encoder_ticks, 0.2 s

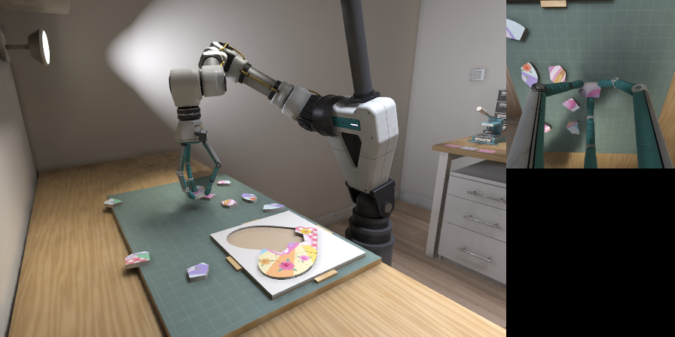R joints 143 33 -116 115 119 -75 94, 574 -88 868, -3 2 -100, 92 -40 -3, 33, tips 0 -23 199, 20 12 199, -20 12 199. Torso joints 158. Base. Camera 770 706 1169, -40 -87 -28, -90 43 -3
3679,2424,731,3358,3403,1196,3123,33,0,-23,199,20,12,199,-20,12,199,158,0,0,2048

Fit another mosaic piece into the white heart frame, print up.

3658,2355,795,3378,3424,1213,3057,19,0,-15,197,11,6,196,-10,5,196,158,0,0,2048
